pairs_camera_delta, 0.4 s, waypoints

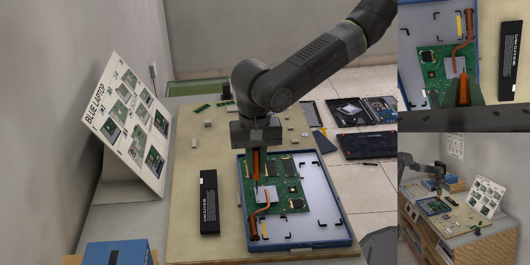R 134 81 937, 10 83 55, -99 9 5, 17. Base. Camera 724, -10 -83 -55

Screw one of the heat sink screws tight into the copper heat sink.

position x=+0 y=-1 z=-1 rotation rx=+0.5 ry=+2.1 rz=+1.8 grip=-17 | base forward=+0 left=+0 turn_left=+0.0
